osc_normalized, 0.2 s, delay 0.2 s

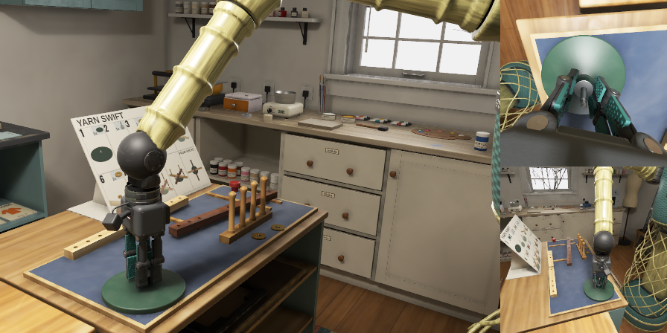R 783 103 57, 1 0 -100, 81 -59 0, 29. Base. Camera 377 867 525, 25 -93 -28, -96 -27 4

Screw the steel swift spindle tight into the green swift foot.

[0.000, -0.001, -0.002, 0.014, -0.006, -0.650, 0.69, 0.000, 0.000, 0.000]
